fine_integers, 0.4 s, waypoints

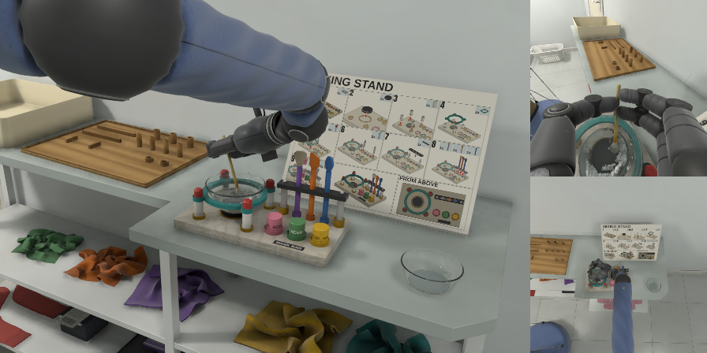R 756 -331 141, 5 88 -47, 100 -6 -1, 0, tips 0 -12 159, 15 9 160, -15 9 160. Base. Camera 134 -1137 518, 62 68 -40, 75 -66 3
75575,-33071,14086,-16226,-15141,-9627,0,0,-1165,15872,1517,877,16016,-1517,878,16004,0,0,0

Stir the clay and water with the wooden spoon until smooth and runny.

72607,-30943,14103,-16248,-15129,-9649,50,0,-502,15525,1517,283,15705,-1517,280,15670,1,-1,1
